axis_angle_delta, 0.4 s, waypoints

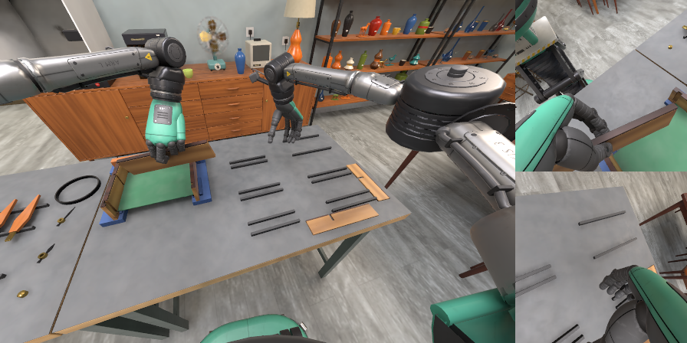R 611 -185 159, -31 25 -92, 51 -77 -38, 81, tips 15 -1 124, 21 95 125, 4 95 125, -12 96 122, -28 95 107. L 508 153 219, 27 21 -94, 96 -7 26, 4, tips 15 -37 124, 22 -56 125, 9 -56 125, -10 -44 56, -20 -37 57. Base. Head -10 40. Camera 118 -15 507, 70 -14 -70, -18 -98 1

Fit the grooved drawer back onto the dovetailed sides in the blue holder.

right position: 0.0 0.0 0.0; gripper: 8.1; thumb: 0.0 0.0 0.0; middle: 0.0 0.1 0.0; ring: -0.1 0.0 0.0; little: 0.0 0.1 0.0
left position: -1.4 7.2 -4.7; rotation: 0.36 0.71 0.61 20.3; gripper: 0.0; thumb: 0.5 -3.1 -1.5; index: -0.2 1.6 -0.7; middle: -0.5 1.6 -0.9; ring: 0.0 0.0 0.0; little: 0.0 -0.1 0.0
base: 0.0 0.0 0.0
